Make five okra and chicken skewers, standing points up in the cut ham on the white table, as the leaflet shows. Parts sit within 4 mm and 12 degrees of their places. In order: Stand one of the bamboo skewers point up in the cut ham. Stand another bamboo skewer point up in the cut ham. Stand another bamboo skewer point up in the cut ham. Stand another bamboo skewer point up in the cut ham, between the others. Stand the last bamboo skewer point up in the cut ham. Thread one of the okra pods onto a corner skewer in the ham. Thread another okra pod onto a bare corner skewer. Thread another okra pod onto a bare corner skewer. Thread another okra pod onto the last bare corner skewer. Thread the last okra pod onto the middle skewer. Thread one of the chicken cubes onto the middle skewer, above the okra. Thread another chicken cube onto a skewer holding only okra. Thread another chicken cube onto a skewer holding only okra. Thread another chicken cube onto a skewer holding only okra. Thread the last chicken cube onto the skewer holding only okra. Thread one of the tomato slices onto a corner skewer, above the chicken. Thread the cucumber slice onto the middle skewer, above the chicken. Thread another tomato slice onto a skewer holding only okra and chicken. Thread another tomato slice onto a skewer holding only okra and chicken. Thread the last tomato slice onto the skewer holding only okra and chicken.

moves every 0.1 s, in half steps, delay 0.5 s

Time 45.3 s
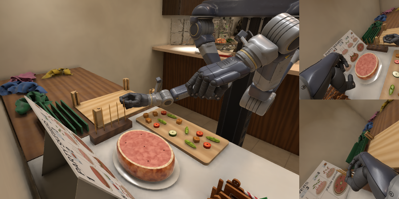C526 R470587426447494416415500553000t518538606i519552608m506543566r490540559l479539553e594574467 L538551361480597515597517515014t517473606i517432608m506456575r490460566l479461560e599566394

R501486503490500505500m500501499r499501499l500501499
R502478501492500505500
R505464491494496504500
R511448476497488501500
R520446454500480500500e502522541
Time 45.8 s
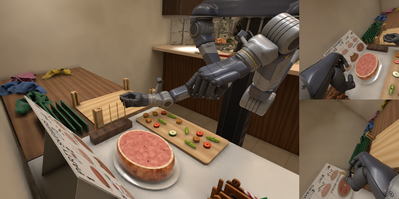C526 R470584427447484416415500553000t518539606i519552608m506544563r490542557l478541551e593574465 L538551361480597515597517515014t517473606i517432608m506456575r490460566l479461560e599566394

R530456432500476500500e493524542
R536468415500472500500e485520533
R536480409503472499500e476518525
R536486409503472499500
R539490408503472499500
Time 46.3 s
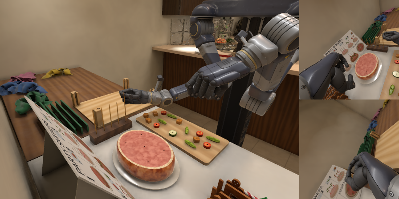C526 R472574422453478414412500548000t518539606i519552608m506545563r490542556l478542551e593576470 L538551361480597515597517515014t517473606i517432608m506456575r490460566l479461560e599566394

R539494408502472501500
R539496408502472501500
R539498408503472499500
R538502405502472501500
R537504407502472501500
